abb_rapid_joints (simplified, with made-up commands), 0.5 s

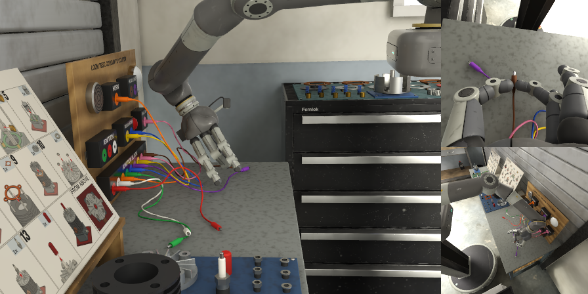R joints -19 88 -54 69 -97 -103 76, 545 -103 44, -57 3 -82, -12 99 12, 2, tips 0 -14 159, 30 95 176, 0 11 162, -30 94 177. Torso joints 902. Base. Camera 275 1131 411, 22 -94 -24, -97 -22 -3
MoveAbsJ [-19.0,88.4,-53.6,68.9,-96.9,-102.7,76.4], v10, fine, tool0;
g_MoveTo 2.4;
Set_thumb [0.0,-14.5,158.9];
Set_index [30.3,94.8,176.4];
Set_middle [0.0,11.2,161.7];
Set_ring [-30.3,93.9,177.1];
Set_torso [902.4];
Set_base [0.0,0.0,0.0];

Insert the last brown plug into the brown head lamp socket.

MoveAbsJ [-13.0,84.9,-49.7,66.5,-94.2,-109.1,83.6], v60, fine, tool0;
g_MoveTo 0.0;
Set_thumb [0.0,-0.4,149.8];
Set_index [30.3,94.1,176.3];
Set_middle [0.0,-10.8,146.7];
Set_ring [-30.3,94.0,176.5];
Set_base [0.2,0.0,0.0];
